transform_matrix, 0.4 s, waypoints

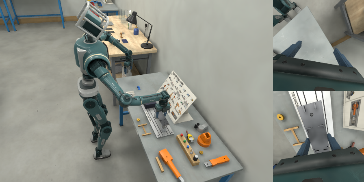R 499 -447 878, 0 -1 -100, 100 3 0, 58. L 414 288 864, 0 0 -100, 71 70 0, 110. Base. Camera -34 -1388 1956, 25 74 -62, 96 -28 5
right matrix: -0.027 1.000 0.001 0.499 1.000 0.027 -0.007 -0.447 -0.007 0.001 -1.000 0.878; gripper: 0.058
left matrix: -0.704 0.710 0.005 0.414 0.710 0.704 -0.002 0.288 -0.005 0.002 -1.000 0.864; gripper: 0.110
base: 0.000 0.000 0.000

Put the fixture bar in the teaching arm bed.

right matrix: -0.027 1.000 0.002 0.499 1.000 0.027 -0.008 -0.447 -0.008 0.002 -1.000 0.873; gripper: 0.048
left matrix: -0.704 0.710 0.005 0.414 0.710 0.704 -0.003 0.288 -0.005 0.002 -1.000 0.864
